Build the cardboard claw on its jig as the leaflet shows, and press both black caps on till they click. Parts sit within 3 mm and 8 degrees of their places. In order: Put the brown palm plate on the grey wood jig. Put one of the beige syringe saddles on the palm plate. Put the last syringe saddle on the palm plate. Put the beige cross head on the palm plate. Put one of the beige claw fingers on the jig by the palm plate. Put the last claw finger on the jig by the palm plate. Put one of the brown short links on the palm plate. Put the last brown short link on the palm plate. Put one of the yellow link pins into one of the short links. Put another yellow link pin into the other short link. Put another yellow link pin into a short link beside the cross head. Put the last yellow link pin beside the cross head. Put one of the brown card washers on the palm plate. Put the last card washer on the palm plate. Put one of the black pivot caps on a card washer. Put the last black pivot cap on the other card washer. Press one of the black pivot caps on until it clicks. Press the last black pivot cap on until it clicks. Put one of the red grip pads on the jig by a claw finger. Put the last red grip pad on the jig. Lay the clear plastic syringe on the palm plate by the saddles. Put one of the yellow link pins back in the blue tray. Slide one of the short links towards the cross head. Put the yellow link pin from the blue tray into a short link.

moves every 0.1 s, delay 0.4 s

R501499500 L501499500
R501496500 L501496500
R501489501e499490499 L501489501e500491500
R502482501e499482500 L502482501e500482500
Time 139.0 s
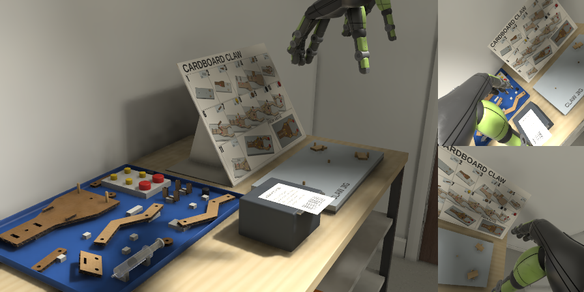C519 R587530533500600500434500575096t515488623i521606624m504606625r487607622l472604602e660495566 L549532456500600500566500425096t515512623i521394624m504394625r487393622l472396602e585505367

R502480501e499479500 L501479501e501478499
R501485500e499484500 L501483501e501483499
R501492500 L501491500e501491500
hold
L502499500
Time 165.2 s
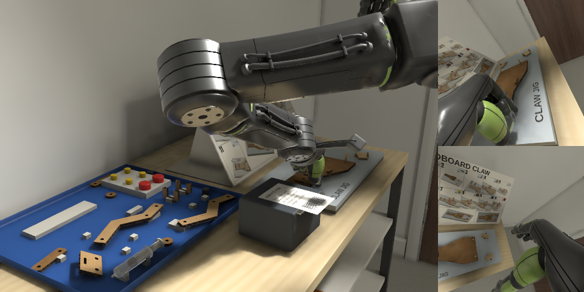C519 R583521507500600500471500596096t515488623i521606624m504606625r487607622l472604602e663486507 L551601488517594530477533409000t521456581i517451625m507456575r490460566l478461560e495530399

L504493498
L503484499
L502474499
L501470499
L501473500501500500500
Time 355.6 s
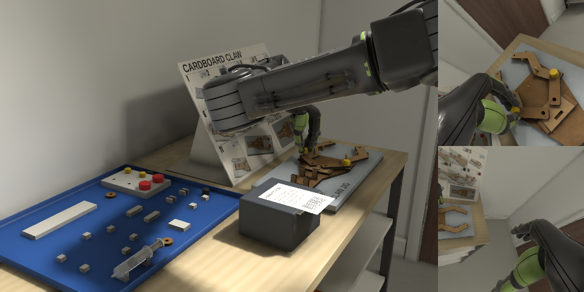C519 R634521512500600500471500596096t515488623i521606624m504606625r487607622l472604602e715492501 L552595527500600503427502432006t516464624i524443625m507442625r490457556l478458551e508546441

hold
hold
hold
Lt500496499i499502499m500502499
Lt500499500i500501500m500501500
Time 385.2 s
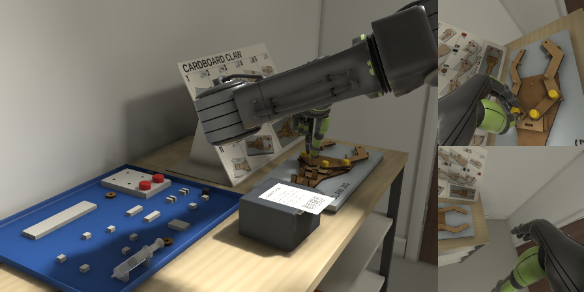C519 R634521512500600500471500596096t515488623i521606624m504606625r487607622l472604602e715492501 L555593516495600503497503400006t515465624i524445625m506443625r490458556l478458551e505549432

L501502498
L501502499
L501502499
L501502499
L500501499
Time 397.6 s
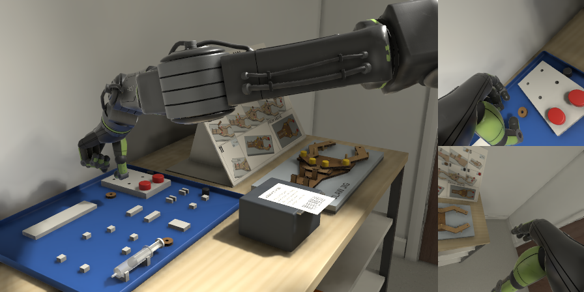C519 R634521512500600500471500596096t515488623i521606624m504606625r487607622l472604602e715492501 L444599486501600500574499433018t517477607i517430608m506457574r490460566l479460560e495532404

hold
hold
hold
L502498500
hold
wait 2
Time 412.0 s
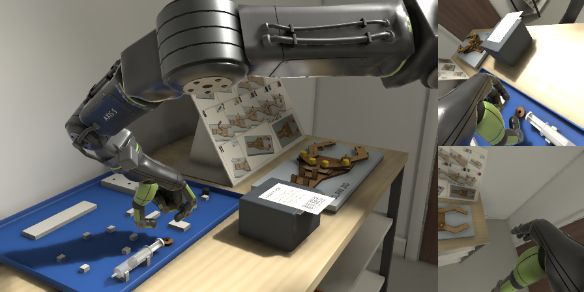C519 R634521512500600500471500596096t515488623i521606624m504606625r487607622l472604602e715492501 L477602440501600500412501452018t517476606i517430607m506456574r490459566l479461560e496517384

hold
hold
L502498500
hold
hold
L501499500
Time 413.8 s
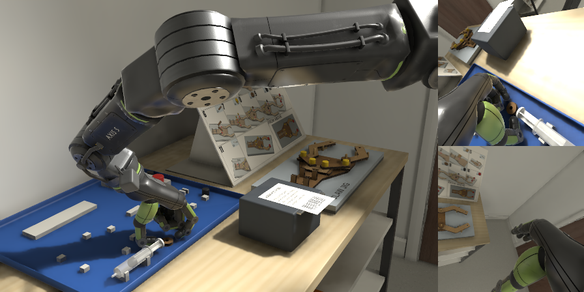C519 R634521512500600500471500596096t515488623i521606624m504606625r487607622l472604602e715492501 L477610440500600500412500453018t517476606i517430607m506456574r490459566l479461560e496521387

hold
Li500505500
Li500505500
Li500505500
Lt501498500i501505500
Lt500497500i500501500
Lt500500499i500502499r500500499
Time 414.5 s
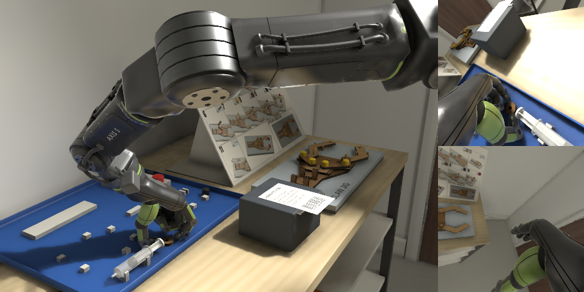C519 R634521512500600500471500596096t515488623i521606624m504606625r487607622l472604602e715492501 L478610440500600500412500453011t517472606i517434608m506456574r490459566l479461560e496521387

Lt500498498i500504498m500500497r500500497l500499498
Li501504498l501500497
L501498500t501496499i501504498m500500497r500500497l501500497
L501496500t500497499m500500497r500500497l501499497
L501494500t500499499i500503499m500500497l500500498
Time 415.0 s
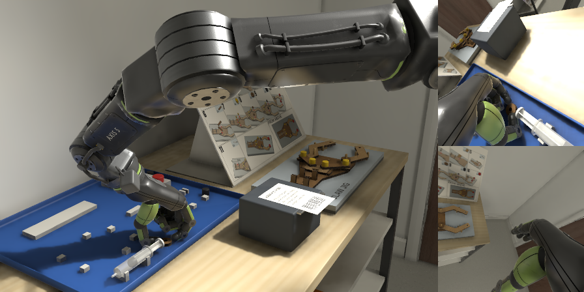C519 R634521512500600500471500596096t515488623i521606624m504606625r487607622l472604602e715492501 L477610440500600500412500453009t517471606i518438608m506457574r490459566l479461560e496521387

L501491500m500500497r500499498l500499498
L501490500
L501489499
L501491499
hold
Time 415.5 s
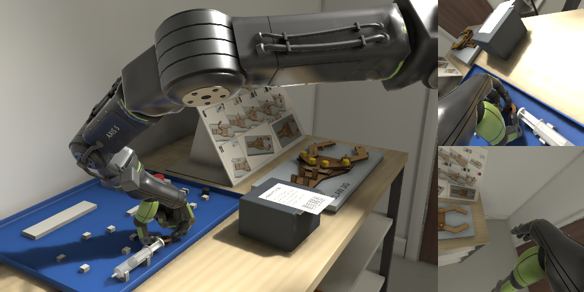C519 R634521512500600500471500596096t515488623i521606624m504606625r487607622l472604602e715492501 L477608441500600500412500453008t518470607i518438608m506456569r490459561l479460555e496521387

hold
hold
L501488500
L501475500500499500500
L501464500500496500500
L501458502500492500500
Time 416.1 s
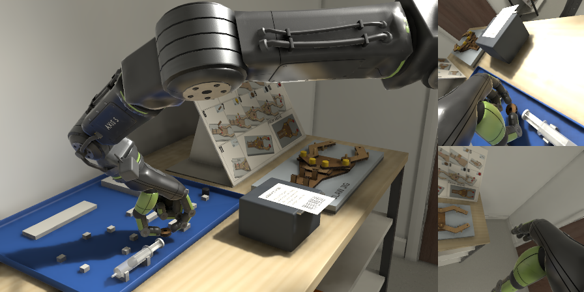C519 R634521512500600500471500596096t515488623i521606624m504606625r487607622l472604602e715492501 L477605440500600500412500453008t518470606i518438608m506456567r490458560l479460554e496519385

L504457512500488500500
L508461523500486500500
L511471535500485500500
L513481544500484500500
L515489548500484500500
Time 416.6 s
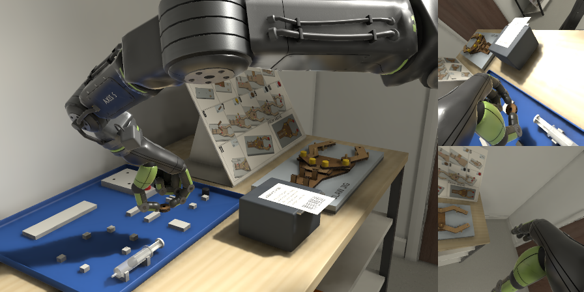C519 R634521512500600500471500596096t515488623i521606624m504606625r487607622l472604602e715492501 L477591441500600500415500448008t518470606i518438608m506456567r490458560l479460554e498512380

L516494548501485500500
L516497548501485501500
L516498548501484501500
L517498548501484500500t499498499i501504498
L519499547500485500500i501505498r499500499
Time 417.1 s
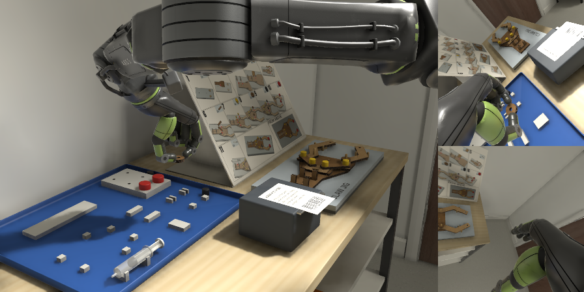C519 R634521511500600500471500596096t515488623i521606624m504606625r487607622l472604602e715492501 L483577461500600499433499426008t518470606i518438608m506456567r490458560l479460554e497513381

L523499545500485500500t499497499m500499499l500500499
L527498543501485501500m500499498r500499498e498513529
L531498540501485501500t500497498r500499498l500499499e500513530
L534498538500484500500l500499499e501513531
L538500533500484500500m500500499
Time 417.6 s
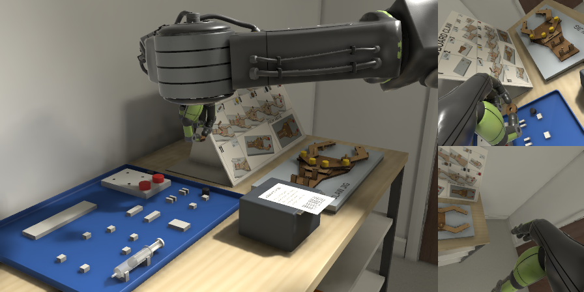C519 R634521512500600500471500596096t515488623i521606624m504606625r487607622l472604602e715492501 L492577487500600499458499409008t517470607i518438608m506456567r490458560l479460554e494524394

L541499530501485500500
L544499527500485500500t500498498i501504498
L545499524500484500500
L546498522500484500500m500500501
L547499521500485500500
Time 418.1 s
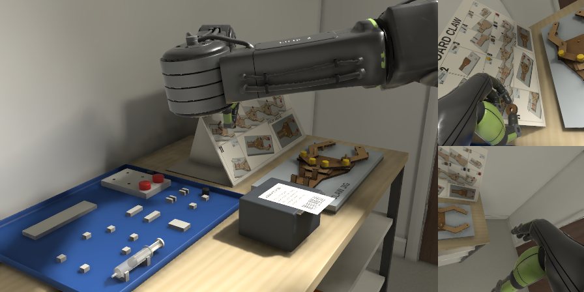C519 R634521512500600500471500596096t515488623i521606624m504606625r487607622l472604602e715492501 L509577509499600498486498401008t517470607i518438608m506455565r490458558l478459553e495531412

L547500522500485500500t500497498i501505498
L546503522500484500500
L545508520500484500500i500505498m500500499
L542513519500485500500t500498498e531511540
L532522514500488501500t500499499i500503499m500500501
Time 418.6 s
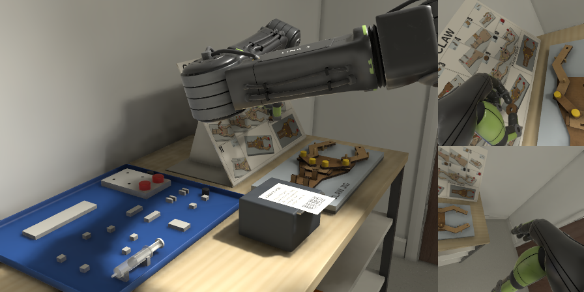C519 R634521512500600500471500596096t515488623i521606624m504606625r487607622l472604602e715492501 L534577523500600498515498401008t517470607i518438608m506455565r490458558l478459553e501539433

L520529508500491501500i501504498r500501501l501501501
L509530502500494500500m500501502r500501502l501501502
L502526499
L500519498
L499512498
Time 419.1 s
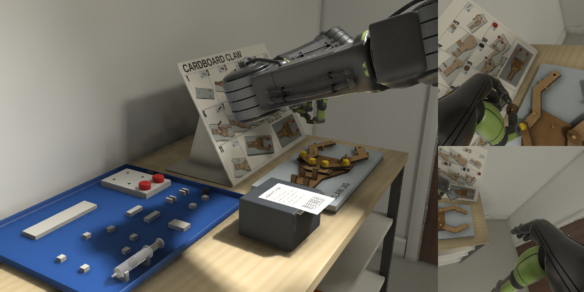C519 R635521512500600500471500596096t515488623i521606624m504606625r487607622l472604602e715492501 L557584534500600498542499409008t518470607i518438608m506455565r490458558l478459553e517546454

L500506499
hold
hold
hold
hold
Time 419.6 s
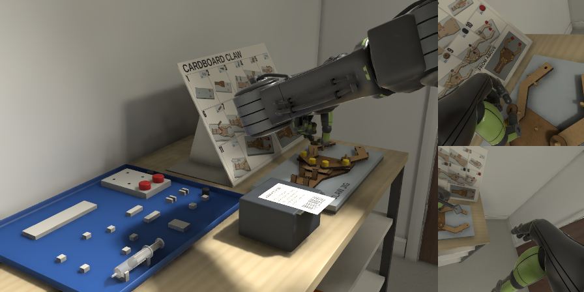C519 R634521512500600500471500596096t515488623i521606624m504606625r487607622l472604602e715492501 L559596535500600498547499412008t518470607i518438608m506456567r490459560l479460554e521553454

hold
L499498499
hold
L499499499
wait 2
L500501498
L500503497501500499500
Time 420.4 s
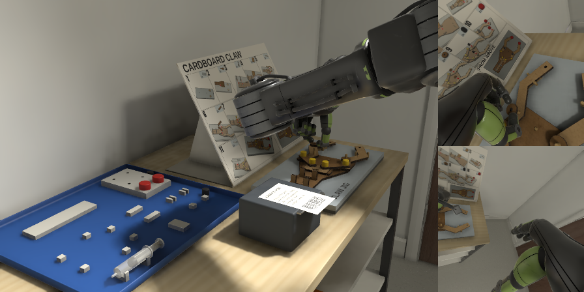C519 R635521512500600500471500596096t515488623i521606624m504606625r487607622l472604602e715492501 L559597535500600498547499412008t518470607i518438608m506456567r490459560l479460554e521553454

L500503498
L501502499
L501502499
hold
L500502499
Lm500500501
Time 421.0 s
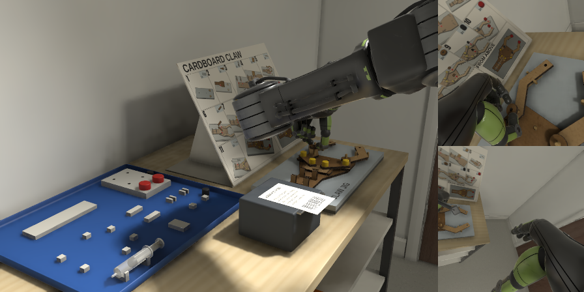C519 R635521512500600500471500596096t515488623i521606624m504606625r487607622l472604602e715492501 L559598534500600499547499412008t518470607i518438608m506456567r490459560l479460554e520554453

Lt499498498
Lm500499499r500500499l500500499
Lt500497498i501505498r500499498
L501499499m500499498l500499498
L501497498m500500498
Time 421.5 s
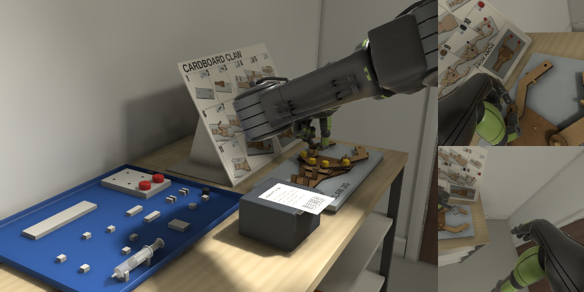C519 R635521512500600500471500596096t515488623i521606624m504606625r487607622l472604602e715492501 L559598534500600499547499412008t517470607i518438608m506456567r490459560l479460554e521554453

L502497499499500502500t500498499
L502497500498500504500t499499499i500504498m500501500l500500501
L502499500m500500502r500501501
L500501499r500501502l501501502
L500502499t500499499m500500502
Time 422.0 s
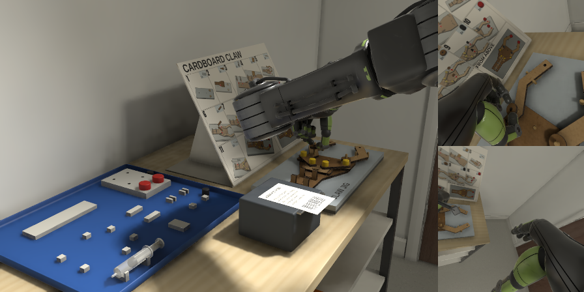C519 R634521512500600500471500596096t515488623i521606624m504606625r487607622l472604602e715492501 L559598534500600499547499412008t517470606i518438608m506455565r490458558l478459552e521554453

L500501499
hold
hold
hold
L500502499501500500500
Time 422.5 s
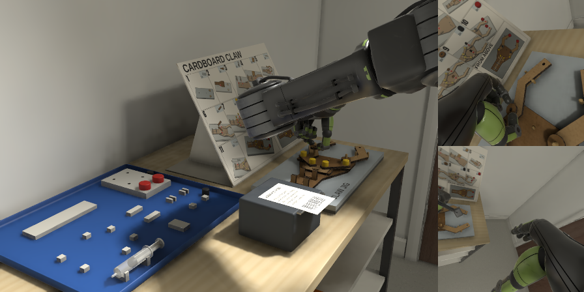C519 R635521512500600500471500596096t515488623i521606624m504606625r487607622l472604602e715492501 L559599535497600497547499412008t517470607i518438608m506456567r490459560l479460554e522554455

L500505499e499499499
L500506498501500500500
L500505499
L500505499
L500504499
hold
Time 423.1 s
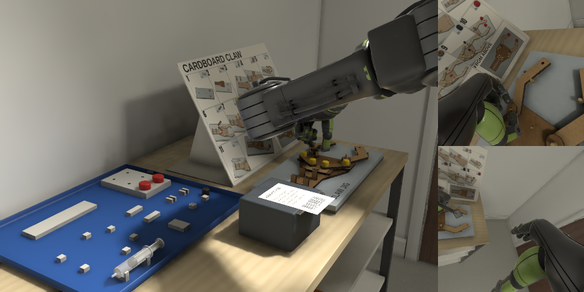C519 R635521512500600500471500596096t515488623i521606624m504606625r487607622l472604602e715492501 L559600534497600498547500412008t517470607i518438608m506456567r490459560l479460554e522554455

hold
L500499499
L500498499
L499494499498500501500
L499492498497500501500
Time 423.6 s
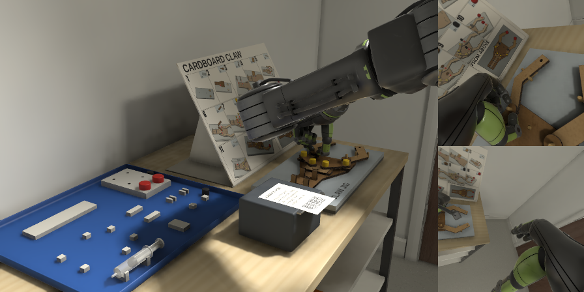C519 R635521512500600500471500596096t515488623i521606624m504606625r487607622l472604602e715492501 L559603535497600499547500412008t517470607i518438608m506456567r490459560l479460554e522555454

L499496498
L499502499499500500500
L500504499
L500503499
L500501499
hold
